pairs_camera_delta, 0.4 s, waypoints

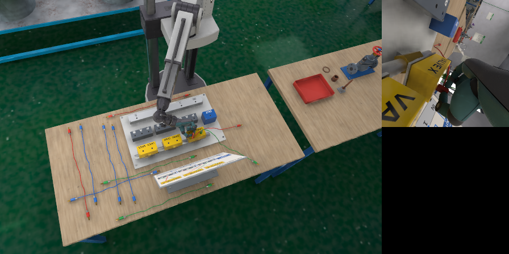R 17 49 1463, 57 82 4, 75 -54 39, 0, tips 19 35 105, 19 60 104, 7 32 70, -8 29 64, -18 30 57. Base. Camera 2276, 9 -43 -90

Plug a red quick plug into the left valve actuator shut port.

position x=+0 y=+1 z=+0 rotation rx=+0.1 ry=-0.1 rz=+0.0 grip=+10 thumb thumb_x=-1 thumb_y=-8 thumb_z=-1 index index_x=-2 index_y=+10 index_z=+1 middle middle_x=-1 middle_y=+2 middle_z=+12 ring ring_x=-1 ring_y=+1 ring_z=+7 little little_x=+0 little_y=+1 little_z=+8 | base forward=+0 left=+0 turn_left=+0.0
